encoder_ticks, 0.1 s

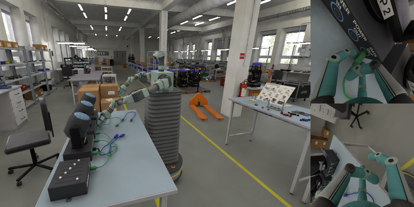R joints 74 83 -88 133 62 -69 -98, 466 -382 1018, 65 1 -76, -76 0 -65, 36, tips 0 28 102, 21 13 147, -22 13 146. L joints 77 34 -103 82 54 -59 -92, 692 216 897, 65 2 -76, 76 -5 65, 36, tips 0 -28 102, 22 -13 147, -21 -12 147. Torso joints 438. Base. Camera 582 1650 1505, -27 -92 -29, -96 28 1
2894,2994,1052,3561,2759,1268,935,36,0,28,102,21,13,147,-22,13,146,2922,2431,877,2985,2661,1377,998,36,0,-28,102,22,-13,147,-21,-12,147,438,0,0,2048

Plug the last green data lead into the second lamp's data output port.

2894,2994,1052,3561,2759,1268,935,36,0,28,101,22,13,147,-21,13,146,2921,2435,878,2994,2662,1370,1009,36,0,-29,102,21,-12,147,-22,-12,147,438,0,0,2048
